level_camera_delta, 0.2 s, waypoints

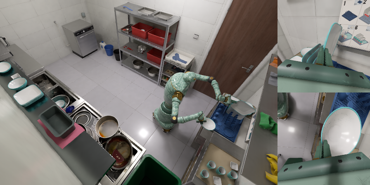R 787 1513 782, 40 92 -1, 91 -40 -13, 2. L 1241 1380 1011, 97 14 -20, -23 22 -95, 3. Base. Camera 2499, 1 76 65, 100 -1 0

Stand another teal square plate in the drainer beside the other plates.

R500499500500500500498 L500537501500500500497 B500500500
